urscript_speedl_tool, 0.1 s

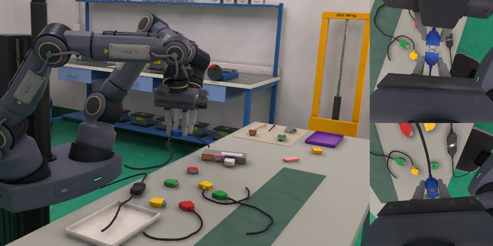R -10 307 1194, 4 99 17, -96 0 28, 33. L 7 318 1255, -14 86 -49, -96 0 27, 33. Camera 480, 1 23 97, 100 -4 0

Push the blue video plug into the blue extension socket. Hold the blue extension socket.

speedl(in_tool([-0.026, 0.003, 0.008, -0.03, -0.05, 0.00]), a=5) # right
rq_move(255) # right
speedl(in_tool([0.016, -0.003, 0.004, 0.02, 0.06, 0.01]), a=5) # left
rq_move(255) # left
